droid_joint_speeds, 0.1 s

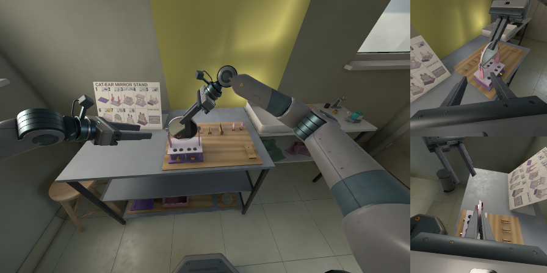R joints 79 24 -66 91 -80 70 -28, 642 70 235, -1 71 -71, 100 2 0, 7. L joints 78 73 -73 136 69 -46 -151, 568 224 238, 60 -54 -59, -66 -75 1, 70. Torso joints 619. Base. Head -3 42. Camera 139 -3 591, 74 -4 -67, -5 -100 0

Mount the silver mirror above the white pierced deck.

[-0.03, 0.00, -0.01, 0.00, -0.02, -0.02, -0.02, 1.00, 0.00, 0.00, 0.00, 0.00, 0.00, 0.00, 0.00, 0.45, 0.000, 0.000, 0.000, 0.00, 0.00, 0.00]
